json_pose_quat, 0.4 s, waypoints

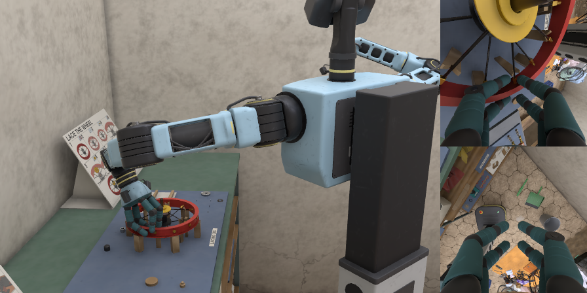R 333 -339 333, 0 0 -100, 1 -100 0, 13, tips 19 -14 131, 19 15 131, -19 15 131, -19 -14 131. L 366 384 90, -51 -17 -84, -68 -53 52, 9, tips 18 13 131, 19 -13 131, -19 -13 131, -19 12 131. Base. Camera -688 904 683, 77 -56 -30, -59 -81 -2
{"right": {"position": [0.333, -0.339, 0.333], "rotation": [0.000, -1.000, -0.003, 0.001], "gripper": 0.013, "thumb": [0.019, -0.014, 0.131], "index": [0.019, 0.015, 0.131], "middle": [-0.019, 0.015, 0.131], "ring": [-0.019, -0.014, 0.131]}, "left": {"position": [0.366, 0.384, 0.090], "rotation": [0.202, 0.852, -0.443, -0.195], "gripper": 0.009, "thumb": [0.018, 0.013, 0.131], "index": [0.019, -0.013, 0.131], "middle": [-0.019, -0.013, 0.131], "ring": [-0.019, 0.012, 0.131]}, "base": [0.000, 0.000, 0.000]}

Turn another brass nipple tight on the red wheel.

{"right": {"position": [0.332, -0.340, 0.333], "index": [0.019, 0.014, 0.131], "middle": [-0.019, 0.014, 0.130]}, "left": {"position": [0.365, 0.384, 0.084], "rotation": [0.301, 0.800, -0.473, -0.213], "gripper": 0.005, "thumb": [0.018, 0.011, 0.130], "index": [0.019, -0.008, 0.129], "middle": [-0.019, -0.007, 0.129], "ring": [-0.019, 0.007, 0.129]}}
